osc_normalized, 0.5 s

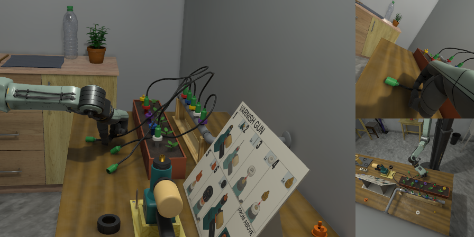R 253 440 14, -14 17 -97, -46 86 22, 0, tips 22 44 129, 25 63 131, 8 54 76, -13 52 68. Base. Camera 1332 -272 564, -69 64 -33, 66 74 7

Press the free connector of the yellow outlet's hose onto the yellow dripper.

[0.000, 0.000, 0.000, 0.000, 0.000, 0.000, 0.70, -0.013, -0.170, 0.050, -0.035, 0.198, 0.053, -0.006, -0.008, 0.079, 0.000, -0.017, 0.072, 0.000, 0.000, 0.000]
